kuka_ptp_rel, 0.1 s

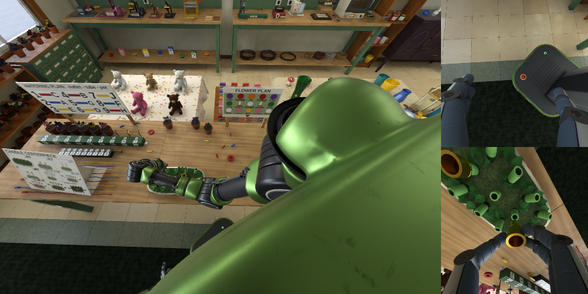R joints -32 20 75 -42 -100 -71, 579 -17 997, 19 4 -98, -20 98 0, 21, tips 0 -19 144, 12 19 146, -12 18 146. L joints 67 -12 53 1 -87 -40, 160 234 704, 30 -34 -89, -78 -62 -3, 126, tips 0 75 145, 12 -74 147, -12 -74 147. Torso joints 816. Base. Head -42 57. Camera 100 -60 1811, 39 -35 -85, -67 -75 0

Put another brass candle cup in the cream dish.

R: PTP_REL {A1 0.09, A2 0.16, A3 -0.59, A4 0.32, A5 0.31, A6 0.20}
R: GRIP(5.8)
